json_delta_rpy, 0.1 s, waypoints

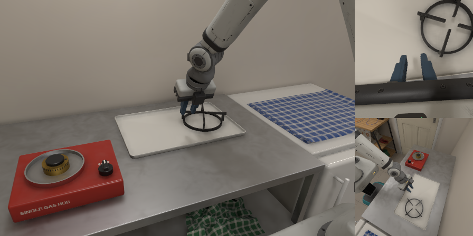R 608 72 105, 43 -3 -90, -9 -100 -1, 24. Camera -44 416 464, 80 -38 -47, -41 -91 3

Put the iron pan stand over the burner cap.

{"arm": {"position": {"x": 35.8, "y": -74.2, "z": -18.3}, "rotation": {"roll": -0.6, "pitch": -2.7, "yaw": -18.9}}}
